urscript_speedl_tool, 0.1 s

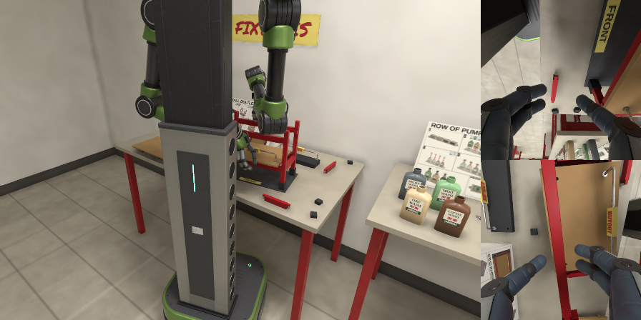R 109 452 1414, 3 99 -10, -47 -7 -88, 38, tips 0 -29 145, 12 27 146, -12 27 146. L 55 578 1136, 38 91 -18, 54 -7 84, 40, tips 0 29 146, 12 -27 146, -12 -28 147. Base. Camera 1477, 1 44 90, 100 -1 0

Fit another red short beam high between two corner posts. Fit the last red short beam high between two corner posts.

speedl(in_tool([0.059, -0.066, -0.040, -0.15, -0.32, 0.86]), a=5) # right
rq_move(175) # right
set_thumb([0.000, 0.000, 0.000]) # right
set_index([0.000, 0.000, 0.000]) # right
set_middle([0.000, 0.000, 0.000]) # right
speedl(in_tool([-0.030, -0.002, 0.031, 0.03, 0.04, 0.04]), a=5) # left
rq_move(174) # left
set_thumb([0.000, 0.000, 0.000]) # left
set_index([0.000, 0.000, 0.000]) # left
set_middle([0.000, 0.000, 0.000]) # left
set_base([0.000, 0.000, 0.00])
